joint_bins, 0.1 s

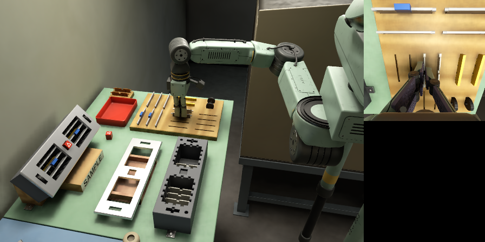R joints 85 99 -81 103 101 -96 20, 640 -264 24, 0 0 -100, 0 -100 0, 2. Torso joints 584. Base. Camera 428 666 706, 18 -78 -61, -98 -21 -2

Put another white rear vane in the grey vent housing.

128 129 129 127 129 127 128 0 128 128 128 128
